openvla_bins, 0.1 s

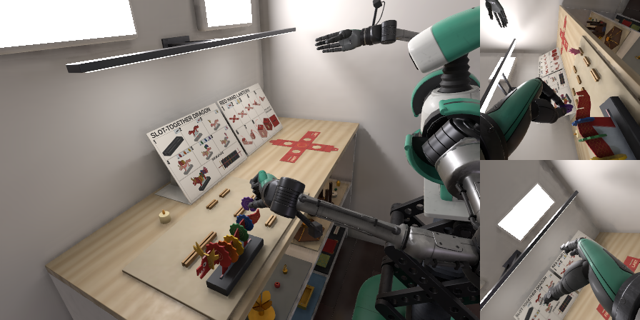R 320 -454 1081, -97 24 3, -7 -40 91, 96, tips 15 -12 123, 21 106 124, 4 106 125, -13 107 122, -28 104 102. L 36 114 744, -56 46 69, -43 55 -72, 0, tips 15 -41 125, 16 -55 126, 7 -45 64, -10 -42 57, -22 -41 52. Base. Camera 580, -10 -90 -43

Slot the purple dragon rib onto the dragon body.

128 128 128 128 128 128 255 128 128 128 128 128 128 128 128 128 128 128 128 128 128 128 128 130 127 129 131 134 0 128 128 128 128 128 128 128 128 128 128 128 128 128 128 128 128 128 128
